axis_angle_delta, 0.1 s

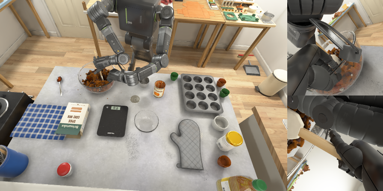R 479 -132 196, -29 -94 -18, 96 -28 -6, 0, tips 66 96 77, 22 43 56, 5 44 53, -12 42 46, -29 40 45. L 497 16 103, -11 -41 -91, 24 88 -42, 0, tips 16 -40 123, 20 -54 125, 1 -50 125, -12 -48 123, -27 -53 109. Base. Camera 1067 416 865, -55 -17 -82, -35 94 4

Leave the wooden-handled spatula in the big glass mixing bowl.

right position: 1.1 -3.3 4.1; rotation: -0.90 -0.19 0.40 1.1; thumb: -0.2 -0.1 0.3; index: 0.1 0.2 0.0; middle: 0.0 0.2 0.1; ring: 0.0 0.1 0.0; little: 0.0 0.0 -0.2
left position: 0.1 0.1 0.1; thumb: -0.5 -3.3 -1.9; index: 0.0 2.3 -1.2; middle: 0.3 1.0 -0.5; ring: 0.0 0.4 -0.2; little: -0.1 0.1 0.0
base: 0.0 0.0 0.0
